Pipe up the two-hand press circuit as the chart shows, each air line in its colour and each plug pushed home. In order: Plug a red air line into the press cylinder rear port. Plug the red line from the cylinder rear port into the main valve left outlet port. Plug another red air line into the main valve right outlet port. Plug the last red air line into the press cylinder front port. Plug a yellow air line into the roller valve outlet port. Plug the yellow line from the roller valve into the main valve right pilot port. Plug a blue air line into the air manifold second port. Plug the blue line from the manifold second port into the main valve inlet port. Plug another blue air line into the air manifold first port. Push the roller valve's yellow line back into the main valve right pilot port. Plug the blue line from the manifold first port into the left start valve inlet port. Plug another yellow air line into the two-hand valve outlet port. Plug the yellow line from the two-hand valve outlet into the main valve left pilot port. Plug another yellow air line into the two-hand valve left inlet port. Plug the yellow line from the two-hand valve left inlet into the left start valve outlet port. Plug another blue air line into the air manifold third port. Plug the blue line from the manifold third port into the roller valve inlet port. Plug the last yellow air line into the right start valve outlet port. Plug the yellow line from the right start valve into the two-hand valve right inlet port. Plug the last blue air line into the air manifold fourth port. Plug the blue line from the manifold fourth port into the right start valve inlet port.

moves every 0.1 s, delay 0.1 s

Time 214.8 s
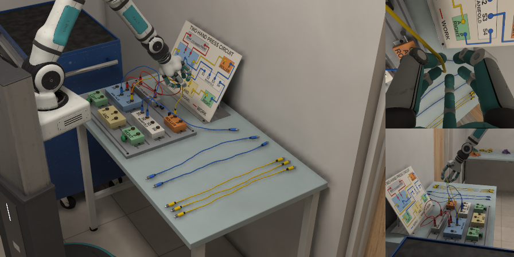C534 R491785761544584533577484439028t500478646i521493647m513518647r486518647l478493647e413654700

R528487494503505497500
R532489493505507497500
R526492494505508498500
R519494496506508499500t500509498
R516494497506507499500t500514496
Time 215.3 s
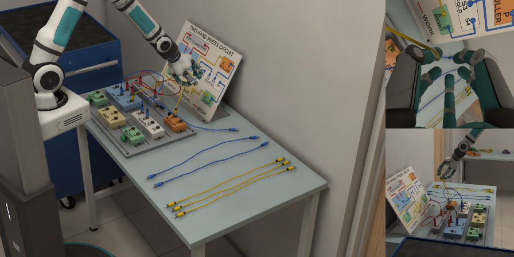C534 R504782759550580533570485430037t500465650i521493647m513518647r486518647l478493647e416656699

R516493498507507500500t500518494
R517492498508508500500t500522493
R515494498507508501500
R509501498506506501500t500499500
R508501498505506500500t500494502
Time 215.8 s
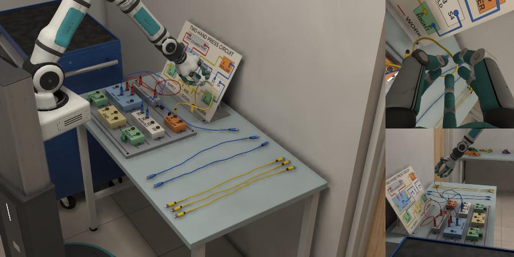C534 R512780757555576534560493420024t500485644i521493647m513518647r486518647l478493647e420657699

R511503497506509500500
R522510495512517500500
R531519494517523501500
R528525495516524500500
R520528496512524500500
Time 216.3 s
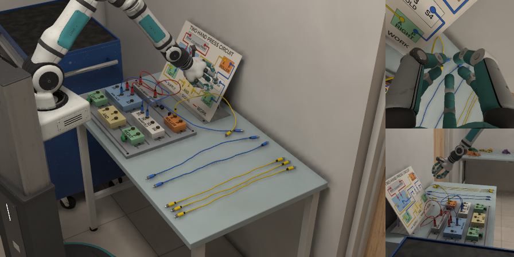C534 R524787756564570532534512407028t500478646i521493647m513518647r486518647l478493647e429666703

R512528497508523500500
R506529498504521499500
R503530499502521500500
R502532500502523501500
R502535500501524501500
